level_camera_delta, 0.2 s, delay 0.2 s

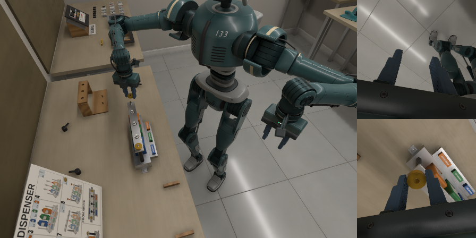R -243 679 768, 0 100 1, 97 1 -24, 29. L 302 577 419, 0 100 1, -71 0 71, 46. Base. Camera 1687, -1 74 67, 100 2 0

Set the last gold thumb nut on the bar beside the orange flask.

R498507484498500500496 L500500500 B500500500
